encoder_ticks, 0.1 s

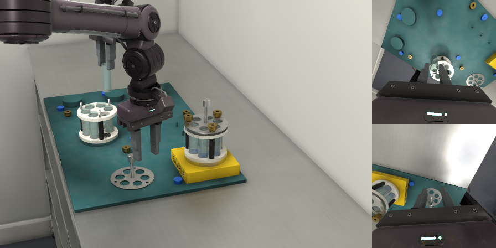R joints 123 60 -133 107 -72 11 22, 450 -334 132, -1 0 -100, -94 -34 1, 35. L joints 121 17 -116 102 -71 26 22, 449 58 196, -3 6 -100, 49 -87 -7, 24. Torso joints 822. Base. Camera 173 -1420 748, 29 85 -44, 95 -32 0
3446,2735,531,3266,1226,2173,2303,35,3421,2239,725,3211,1237,2347,2294,24,822,0,0,2048

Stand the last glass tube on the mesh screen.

3449,2736,532,3268,1223,2174,2304,35,3441,2127,728,3158,1251,2411,2349,16,821,0,0,2048
